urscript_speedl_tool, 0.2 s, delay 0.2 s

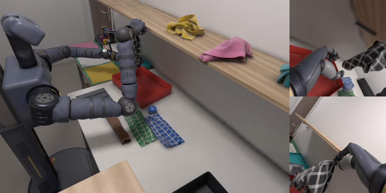R -36 362 1005, 21 71 67, 21 -71 68, 0, tips 13 40 125, 22 51 126, 7 49 127, -13 47 122, -28 49 110. L -77 578 1092, 47 3 -88, -88 0 -47, 47, tips 15 -16 124, 21 -78 125, 4 -78 125, -12 -79 122, -28 -80 109. Base. Camera 1588, 1 62 78, 100 -1 0

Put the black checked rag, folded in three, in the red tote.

speedl(in_tool([0.000, 0.000, 0.000, 0.00, 0.00, 0.00]), a=5) # right
rq_move(255) # right
set_thumb([0.000, 0.000, 0.000]) # right
set_index([0.000, 0.000, 0.000]) # right
set_middle([0.000, 0.000, 0.000]) # right
set_ring([0.000, 0.000, 0.000]) # right
set_little([0.000, 0.000, 0.000]) # right
speedl(in_tool([0.002, -0.004, 0.060, -0.18, 0.00, 0.01]), a=5) # left
rq_move(195) # left
set_thumb([0.000, -0.041, -0.007]) # left
set_index([0.000, 0.022, -0.002]) # left
set_middle([0.000, 0.018, -0.003]) # left
set_ring([0.000, 0.000, 0.000]) # left
set_little([0.000, 0.000, 0.000]) # left
set_base([0.000, 0.000, 0.00])
